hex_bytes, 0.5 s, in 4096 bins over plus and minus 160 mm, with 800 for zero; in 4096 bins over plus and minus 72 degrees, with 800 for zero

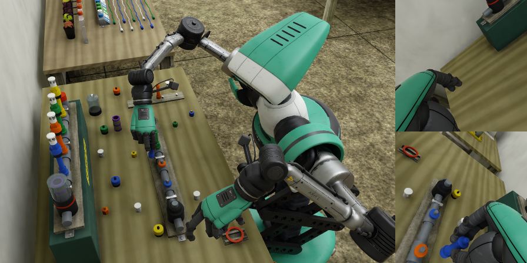R -156 852 889, 0 100 -3, 10 -3 -99, 5, tips 14 33 124, 24 53 126, 5 53 124, -10 43 56, -22 41 51. L 38 729 494, 0 100 0, 96 0 27, 96, tips 15 12 123, 24 -105 124, 6 -106 125, -10 -40 66, -21 -39 59. Base. Camera 1001, 0 67 75, 100 1 0

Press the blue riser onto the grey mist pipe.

9EFBB589F800800800FFF800800800800800800800800800800800800800800800800800800800800800000800800800800800800800800800800800800800800800800800800
